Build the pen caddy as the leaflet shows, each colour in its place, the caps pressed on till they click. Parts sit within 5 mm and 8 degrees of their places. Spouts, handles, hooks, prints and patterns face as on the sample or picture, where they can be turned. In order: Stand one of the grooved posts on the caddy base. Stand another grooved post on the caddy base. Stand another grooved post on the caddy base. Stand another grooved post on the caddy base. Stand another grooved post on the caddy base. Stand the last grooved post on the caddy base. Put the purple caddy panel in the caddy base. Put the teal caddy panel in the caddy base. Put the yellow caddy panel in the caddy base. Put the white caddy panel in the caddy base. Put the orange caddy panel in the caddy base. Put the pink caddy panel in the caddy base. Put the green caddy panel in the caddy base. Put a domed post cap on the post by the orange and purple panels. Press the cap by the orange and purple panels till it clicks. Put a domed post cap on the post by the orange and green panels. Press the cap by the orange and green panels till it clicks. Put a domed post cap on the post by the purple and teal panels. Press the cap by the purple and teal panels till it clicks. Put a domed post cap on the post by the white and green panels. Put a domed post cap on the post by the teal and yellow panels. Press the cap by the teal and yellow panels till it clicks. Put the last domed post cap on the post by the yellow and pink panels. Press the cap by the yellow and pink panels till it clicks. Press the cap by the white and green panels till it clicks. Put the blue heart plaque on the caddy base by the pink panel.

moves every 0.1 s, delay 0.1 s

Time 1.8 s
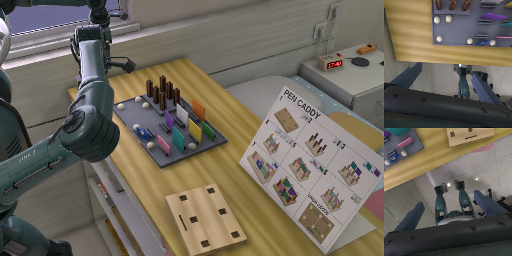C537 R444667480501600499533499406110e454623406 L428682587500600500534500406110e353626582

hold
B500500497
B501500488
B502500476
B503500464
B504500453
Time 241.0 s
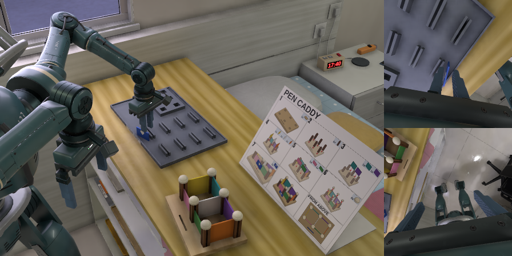C537 R446667416500600499461499408110e404623355 L464732553501600500436501423020e400650581

L500515500500500500500
L500509500
hold
hold
L500499500500500500480
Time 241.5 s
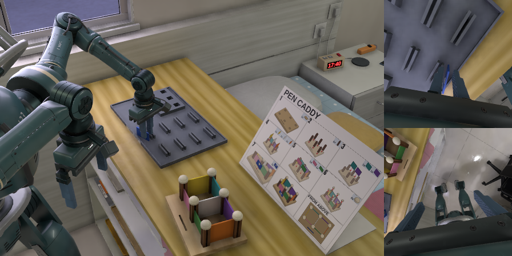C537 R446667416500600499461499408110e404623355 L464738553500600500436500423020e402651581

hold
hold
hold
hold
hold
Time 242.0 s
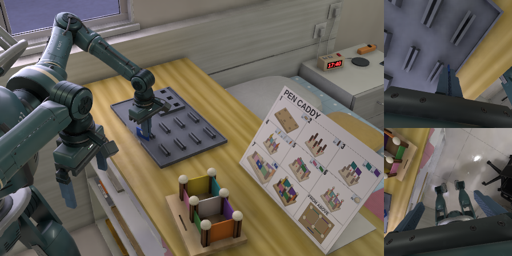C537 R446667416500600499461499408110e404623355 L464738553500600500436500423003e402651581

L500499500
L500492500
L501483498
L503475491500501500500
L507472481500503500500
L512477467500505500500e518511502
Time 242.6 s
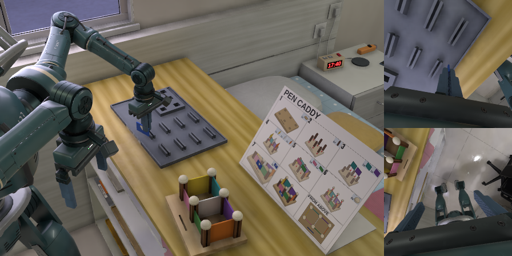C537 R446667416500600499461499408110e404623355 L465729550501600500435500424003e400650581

L516484457500507501500
L517488453500507501500
L517488452500507500500
L516488452500507499500
L517488452500507500500
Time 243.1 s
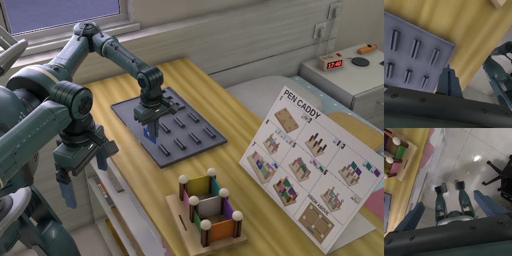C537 R446667416500600499461499408110e404623355 L473721526500600500426500433003e418657580

L517488452500507500500
L517488452499507500500
L517488453499507500500
L517487453500507500500
L517487453500507500500
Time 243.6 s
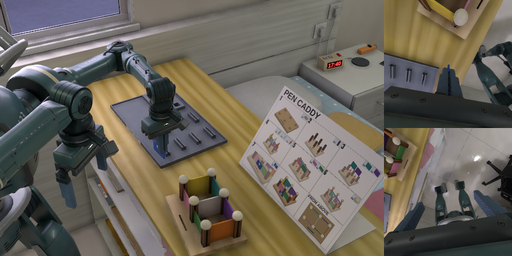C537 R446667416500600499461499408110e404623355 L481714500500600500417500444003e445669568

L517488453500508500500
L516488452500508499500e537502458
L516488452500507499500e533498456
L517487452500507500500e529491455
L517488452500507500500e524484458
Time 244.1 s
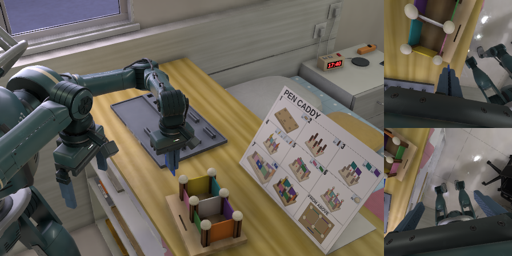C537 R446667416500600499461499408110e404623355 L490707474500600501410500455003e467673545

L517492452499508499500e520483457
L516499455499508499500e515492460
L511518468500505500500e509504471
L506539482500502500500e503516486
L503548493e499521498
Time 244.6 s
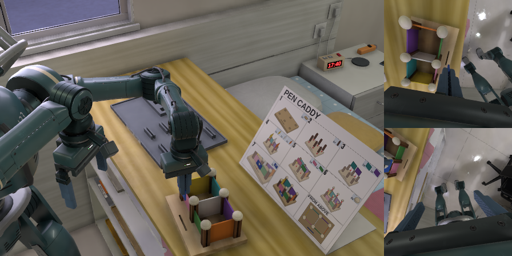C537 R446668416500600499461499408110e404623355 L497709451500600501406500466003e476668522

L501546499e497519504
L499535501
L499522500
L500511500
hold
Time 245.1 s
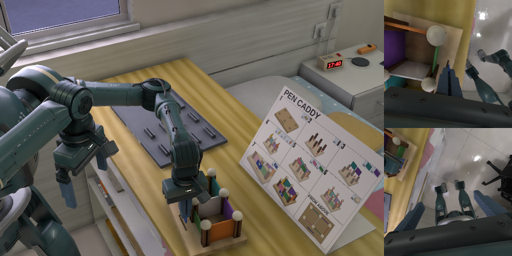C537 R446667416500600499461499408110e404623355 L498728450500600501406500466003e475677522

hold
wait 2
L500505501502500501500
L500510501504500502500
L499512500505500502500
L499511500505500502500
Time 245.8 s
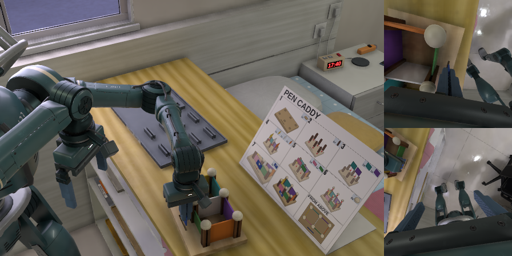C537 R446667416500600499461499408110e404623355 L498731451498600504406500466003e476678520

L500509501
L500506500
L500504500
L500503500
L500504500
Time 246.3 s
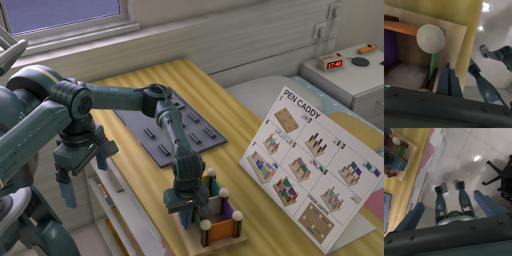C537 R446667416500600499461499408110e404623355 L497735451497600508406500466003e476679518

L501504499
L501503498
L500502498498500499500
L500502499494500497500
L499502501491500497500
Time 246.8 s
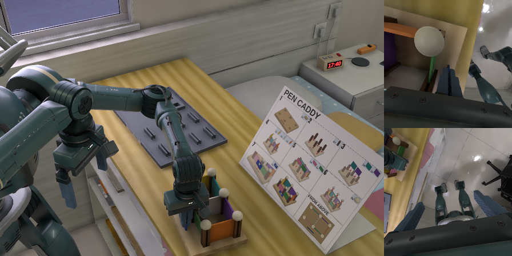C537 R446667416500600499461499408110e404623355 L498736450498600506406501466003e476680518

L499504501494500498500
L500506501
L500508500
L500508500
hold
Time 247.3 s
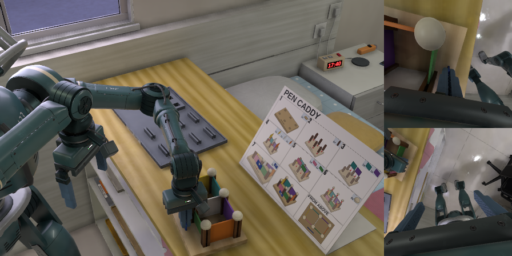C537 R446667416500600499461499408110e404623355 L498738451501600499406501466003e474681523

hold
hold
L499502501
L499501501499500500510
L499500501
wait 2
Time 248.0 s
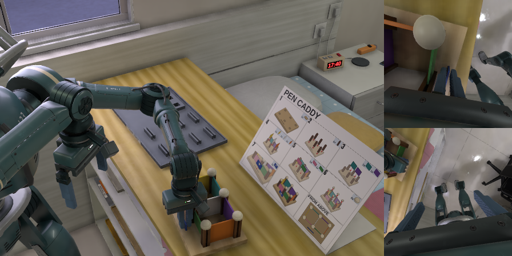C537 R446667416500600499461499408110e404623355 L497738451501600499406500466013e474682523

L500498499
L500489500
L501477500
L501465500
L501456500e504480498
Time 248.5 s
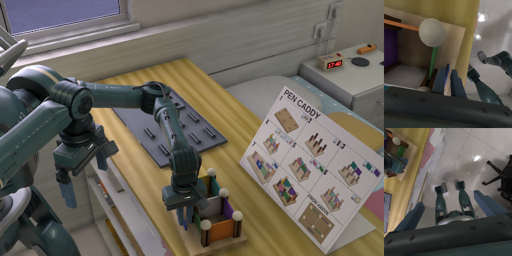C537 R446667416500600499461499408110e404623355 L497733451501600498406500466013e474680524

L500453500e504478497
L498453501500500500540e503477498
L489457504500500500540
L480461507501500500540
L470471511501500501533
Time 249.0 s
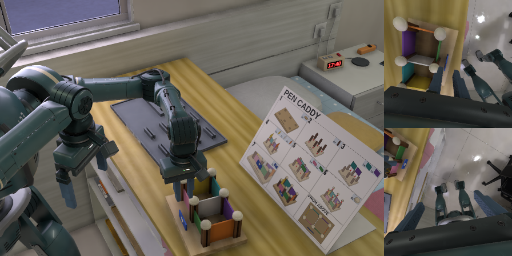C537 R446667416500600499461499408110e404623355 L496709452501600498406500466027e476669524

Re500500500 L465481513e494484517
L469488511500500500500e494483517
L478493508e496492510
L489498503
L497500501
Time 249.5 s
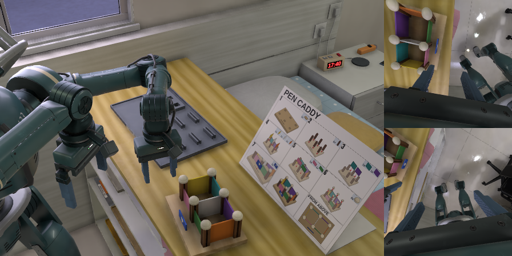C537 R446667416500600499461499408110e404623355 L480698457502600499406501467060e474662531

hold
hold
hold
hold
hold
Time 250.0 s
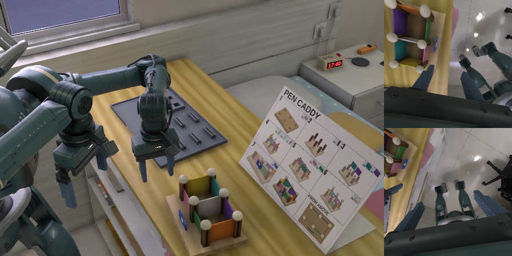C537 R446667416500600499461499408110e404623355 L479698458501600499406500466060e474662531

hold
hold
hold
hold
hold
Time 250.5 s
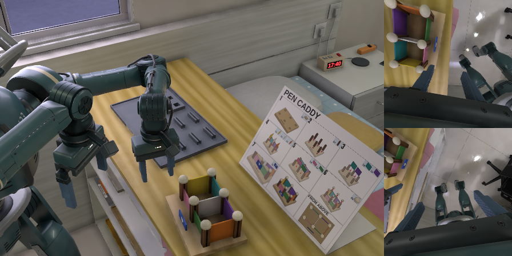C537 R446667416500600499461499408110e404623355 L479698458501600499406500466060e474662531

done
